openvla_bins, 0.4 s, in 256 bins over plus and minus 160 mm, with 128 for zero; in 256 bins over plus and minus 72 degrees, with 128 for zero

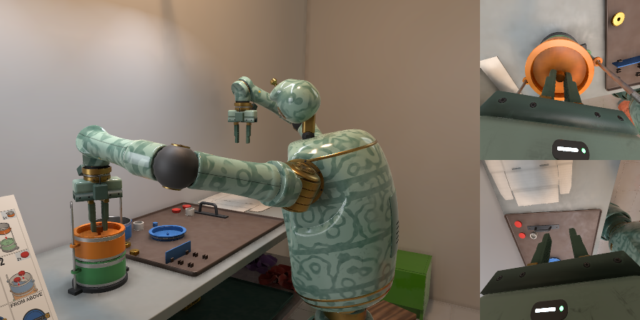R 10 -80 1661, -1 99 14, 94 5 -34, 36. L -356 167 1033, -1 99 14, 87 -6 49, 16. Base. Camera 462, 1 -99 -14

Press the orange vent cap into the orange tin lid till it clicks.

128 128 128 128 128 128 83 128 143 130 128 128 128 0 128 128 128
